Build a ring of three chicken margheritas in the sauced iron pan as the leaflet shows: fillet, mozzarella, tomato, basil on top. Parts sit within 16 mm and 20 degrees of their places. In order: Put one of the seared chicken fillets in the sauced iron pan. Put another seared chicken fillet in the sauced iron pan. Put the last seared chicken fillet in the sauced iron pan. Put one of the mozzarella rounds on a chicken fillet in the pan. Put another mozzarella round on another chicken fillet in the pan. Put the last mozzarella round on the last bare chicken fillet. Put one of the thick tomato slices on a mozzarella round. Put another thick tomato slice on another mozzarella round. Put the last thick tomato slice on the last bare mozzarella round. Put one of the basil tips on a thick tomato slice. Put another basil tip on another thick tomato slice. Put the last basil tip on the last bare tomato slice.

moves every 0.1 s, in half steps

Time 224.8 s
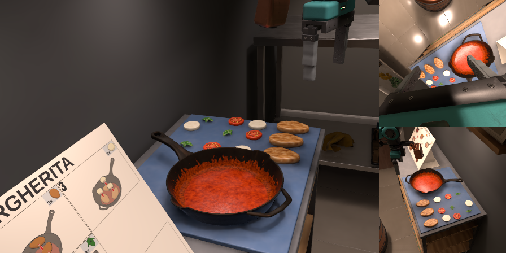C525 R561556421500600500430500429110

R502498498500500500460
R503504505502500502460
R504512517503498503464
R504528538505496505500
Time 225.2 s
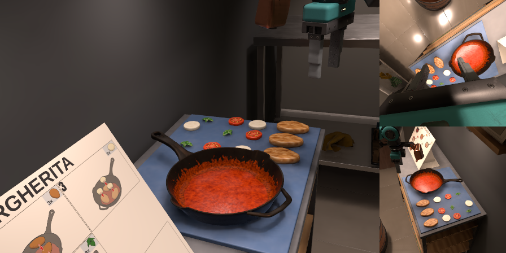C525 R561557422499600501430500428068

R507544559508492508500
R509560580511490513500
R512572595515490516500
R511580605515488518500
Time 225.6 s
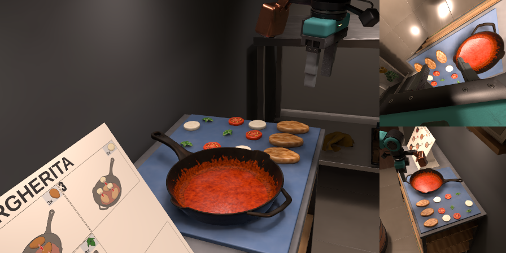C525 R562567435492600506434500425068

R513584609516488518500
R512586611516488518500
R513586609516488520500
R513586609516488520500
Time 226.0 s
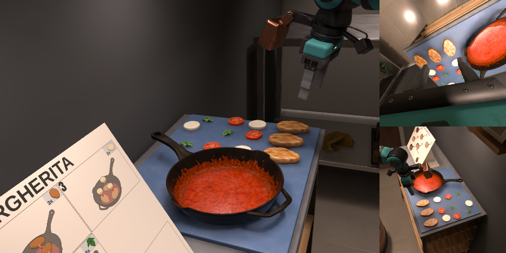C525 R564581453482597513439499420068

R513588609516488520500
R513588609516488520500
R513586609514488520500
R511588607514488520500
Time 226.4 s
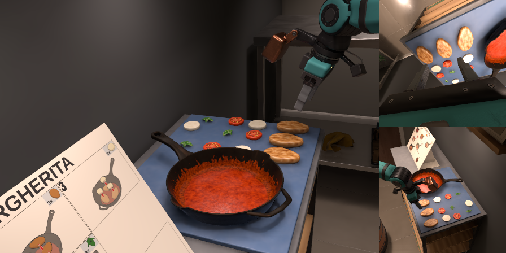C525 R565593468472594518444499417068

R511588607514488520500
R511586599514488520500
R509578588513490517500
R507566569509492514500
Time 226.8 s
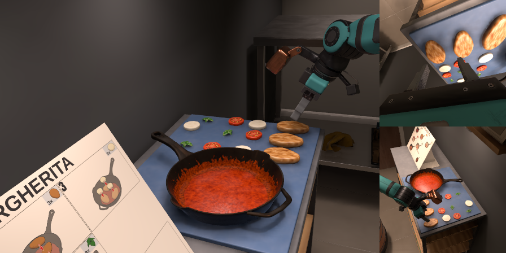C525 R567609486460589522451500413068

R504550548508494512500
R504532528
R501516513
hold
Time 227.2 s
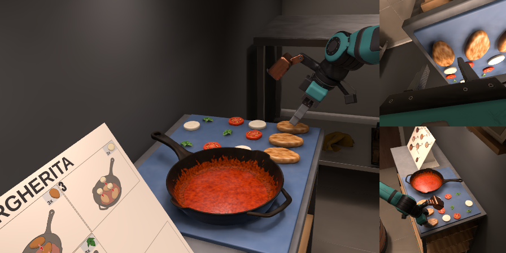C525 R567614491455586524453500412068

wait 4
R501496494
R499494494
hold
hold
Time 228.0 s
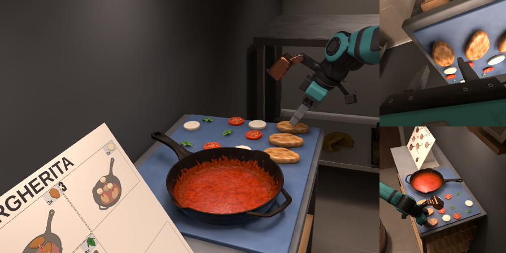C525 R567614491455586524453500412068

hold
R500498498500498500500
R498502498500494500500
R497506497500490500500
R495510497500488500500
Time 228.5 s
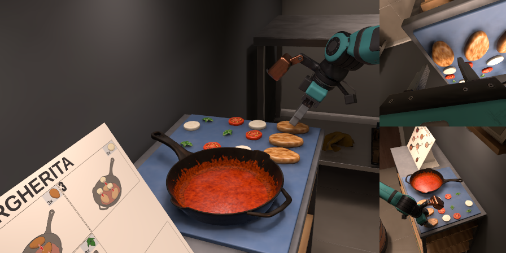C525 R567615491455586523455500411068

R492512498500488500500
R488522499
R483532502500494500500
R483534502
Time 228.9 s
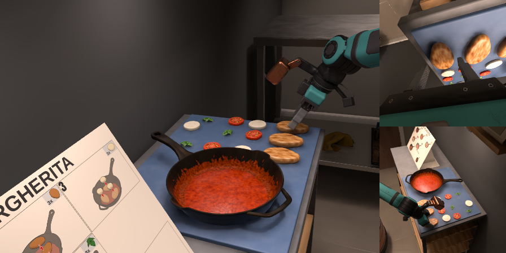C525 R565618491454586520460500409068

R487528503
R492516500
R496506499
hold
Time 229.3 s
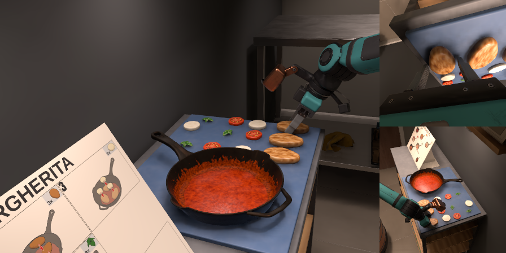C525 R564622492454586520460500408068

hold
hold
R500496498502500500480
hold
hold
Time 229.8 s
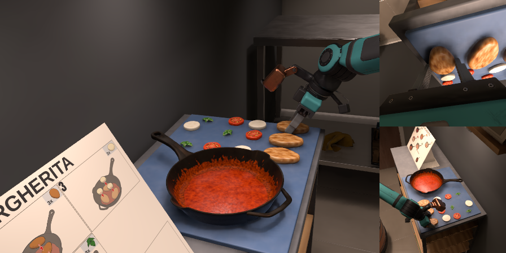C525 R564622492454586520460500408053

hold
R498488498500502500500
R499474496
R492456490500508500494
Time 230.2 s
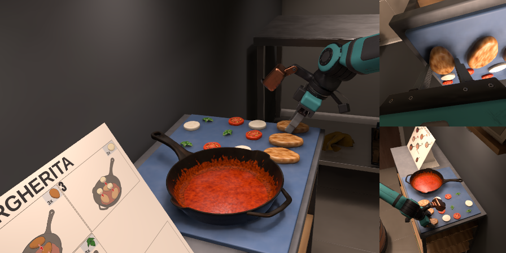C525 R564622492454586520460500408052

R482438482500520500500
R467432466500532500500
R449432452500542500500
R434440438502548500500
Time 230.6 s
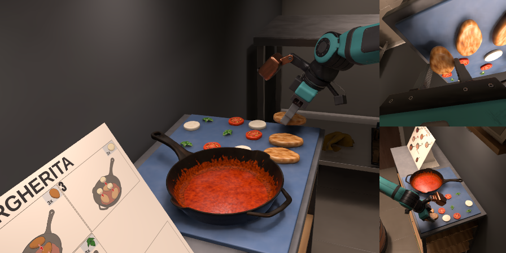C525 R559612488457586526447500415051

R425450430502550500500
R420462425502552500500
R419470421502552500500
R417478420500552500500
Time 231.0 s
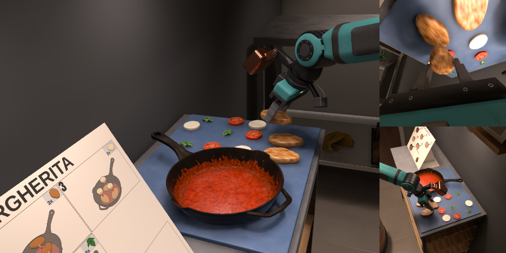C525 R547605477467586538425500433051

R418482418500552502500
R418486418500552502500
R418492418500552502500
R418496418500552500500
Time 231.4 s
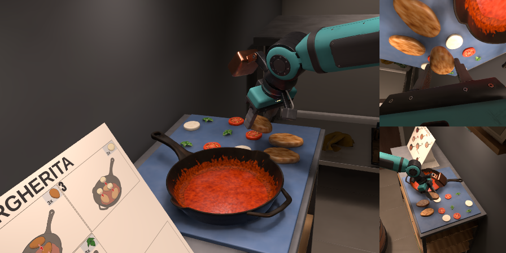C525 R535603466477586545411500454051

R420500419500552500500
R420504419500552500500
R420506419500552500500
R420512419500552500500
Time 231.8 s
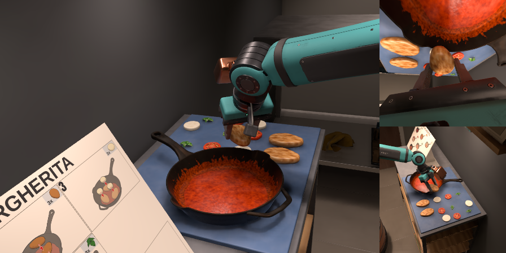C525 R521604452492586550401500485051

R420516417500552500500
R422520417500552500500
R422528417500552500500
R429536425500550500500
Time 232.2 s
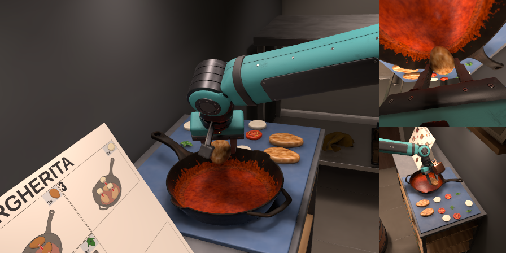C525 R508607439507586550401500514051

R439542433500546500500
R454544449500538500500
R472540467498530500500
R487528483498520500500
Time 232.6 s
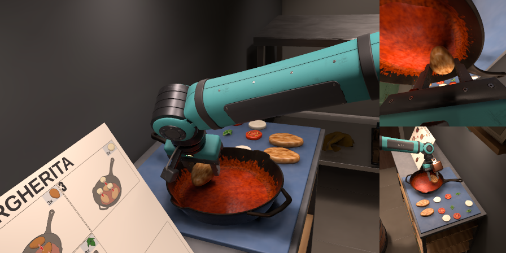C525 R499614429518586548407500536051

R497516493
hold
hold
hold
hold
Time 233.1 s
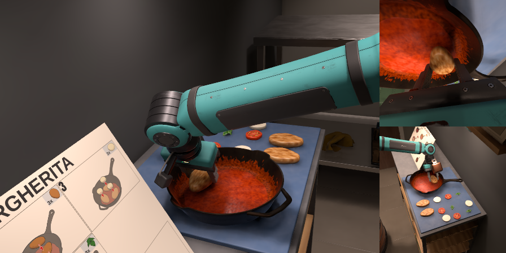C525 R498617429521586546409500540051

hold
R504498501
R505498503
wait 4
R502508498
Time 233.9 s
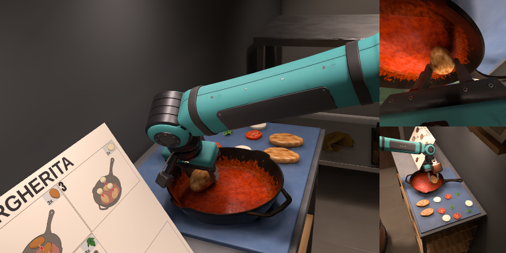C525 R498617429521586546409500540051

R502518498
R500522500
R500518500
hold
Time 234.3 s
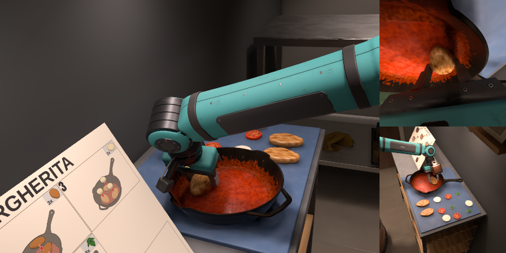C525 R498620429521586546408500540051

hold
hold
R502496500500500500512
R502494500
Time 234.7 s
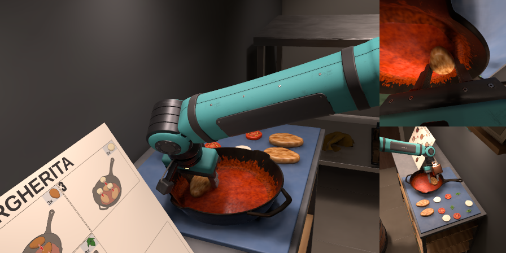C525 R498621429521586546408500540057

R502482500
R506466501
R516442510502500500500
R532424521
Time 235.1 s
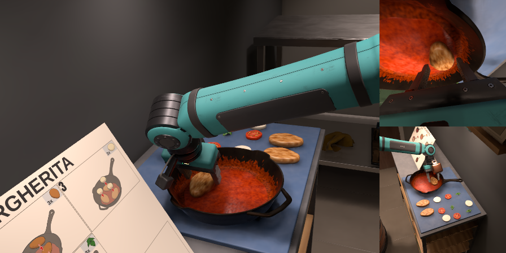C525 R499617429521586546408500540063

R560424542
R587432562504500499500
R605452579
R616470585505500497500
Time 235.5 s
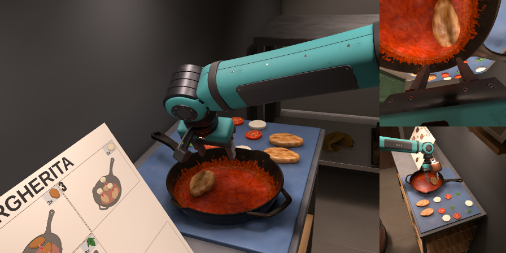C525 R508607436521586547408500540063

R620486588505502497500
R622496589
R622504589507500497500
R620510586
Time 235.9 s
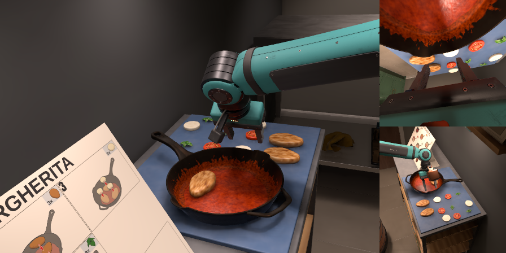C525 R528605452522584549409500541063

R620518586507500497500
R616524585
R606532577506500499500
R592538566504500499500
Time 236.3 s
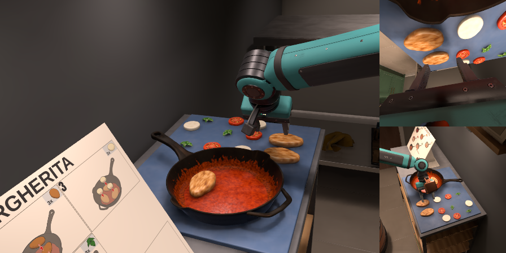C525 R547609465523583551409500541063

R568538546504500499500
R543536530
R521524515502500498500
hold
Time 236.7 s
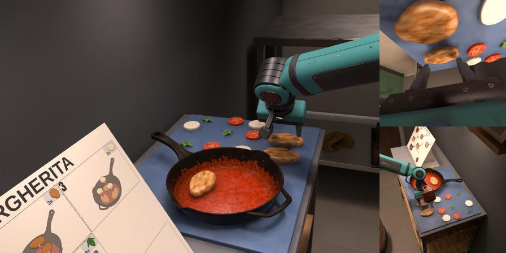C525 R556615472523582553409500541063

hold
hold
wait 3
R499498496
hold
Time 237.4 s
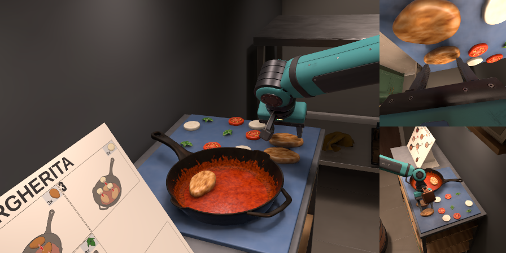C525 R556616472524581553409500541063

hold
R500496498
hold
hold
R502498498500500500540
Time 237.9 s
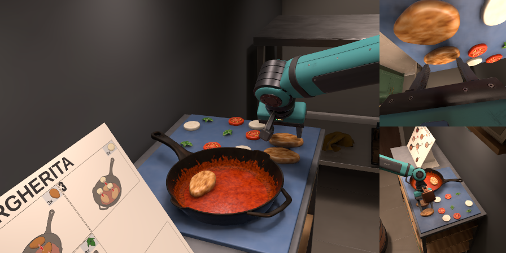C525 R556615471524581553409500541065

R502498498500500500540
R502498498500500500530
hold
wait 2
R502508502
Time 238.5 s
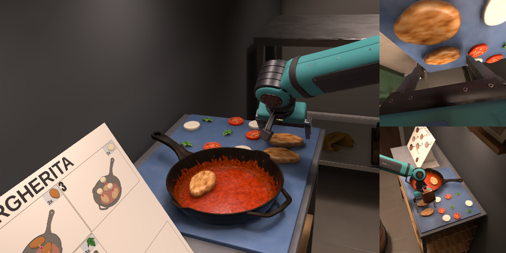C525 R556616471524581553409500541106

R505524507500496500500
R506536510500494500500
R508534510500494500500
R505524505
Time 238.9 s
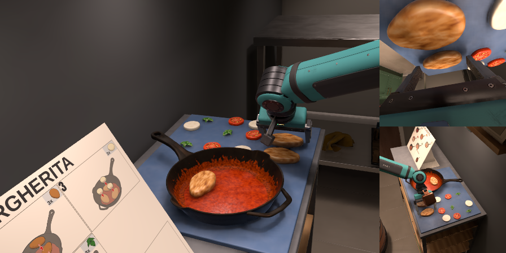C525 R557620473523582553408500538106

hold
hold
hold
hold
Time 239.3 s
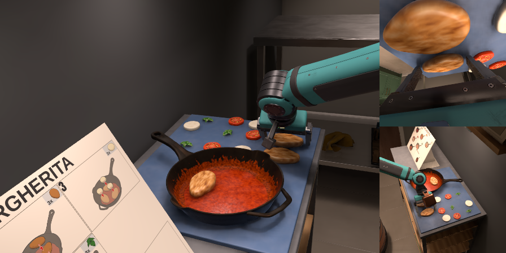C525 R557622473522582554407500538106

R502498498500498500476
hold
hold
hold
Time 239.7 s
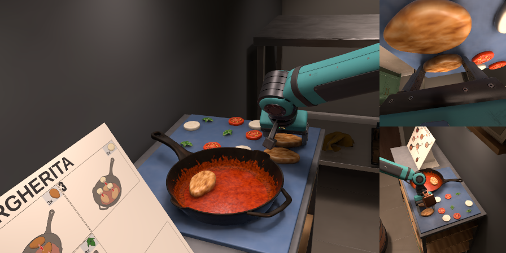C525 R557622473522582554407500537086

R500490498
R498476498500500500494
R495466495502492500500
R490462490502480500500
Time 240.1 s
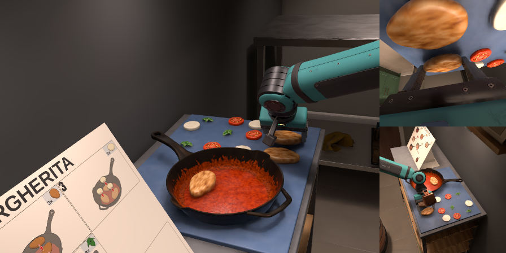C525 R556619473521581554406500535085

R485464486502468500500
R480464481500458500500
R476466478500452502500
R473466474500448502500
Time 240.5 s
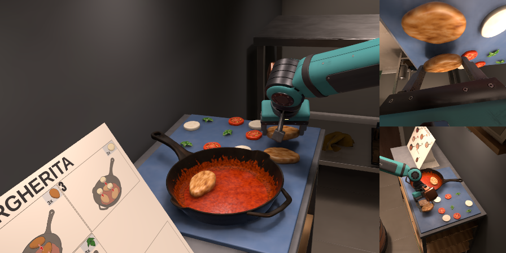C525 R553614470508581557401500514085

R472470471500448502500
R470470471500448500500
R470472469500448500500
R468474468500448502500
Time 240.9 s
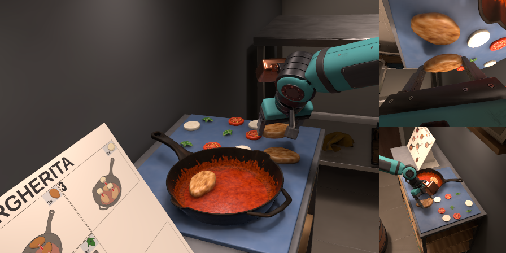C525 R548610466492582557401501485085

R469474466500448502500
R469476466500448502500
R469478464500448502500
R469480462500448502500
